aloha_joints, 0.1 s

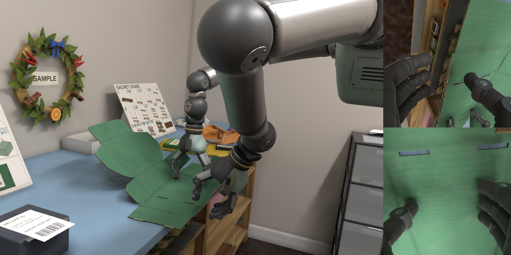R joints 80 14 -109 78 -63 -1 -32, 525 -36 21, -4 9 -99, -99 -11 3, 75, tips 0 -46 145, 23 44 146, 0 47 147, -23 47 147. L joints 70 60 -124 134 -14 -60 -49, 381 187 45, 50 -13 -86, 86 19 47, 41, tips 0 30 145, 23 -27 147, 0 -28 146, -23 -28 146. Torso joints 821. Base. Camera 115 974 391, 38 -91 -18, -91 -40 8
[1.216, 1.040, -2.157, 2.340, -0.242, -1.040, -0.863, 0.32, 0.000, 0.030, 0.145, 0.023, -0.027, 0.147, 0.000, -0.028, 0.146, -0.023, -0.028, 0.146, 1.390, 0.244, -1.905, 1.360, -1.095, -0.022, -0.560, 0.60, 0.000, -0.046, 0.145, 0.023, 0.044, 0.146, 0.000, 0.047, 0.147, -0.023, 0.047, 0.147, 0.821, 0.000, 0.000, 0.000]

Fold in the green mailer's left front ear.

[1.216, 1.043, -2.158, 2.341, -0.238, -1.038, -0.867, 0.32, 0.000, 0.030, 0.145, 0.023, -0.027, 0.147, 0.000, -0.027, 0.147, -0.023, -0.027, 0.147, 1.380, 0.243, -1.908, 1.349, -1.086, -0.017, -0.568, 0.68, 0.000, -0.056, 0.145, 0.023, 0.052, 0.147, 0.000, 0.048, 0.147, -0.023, 0.048, 0.147, 0.820, 0.000, 0.000, 0.000]
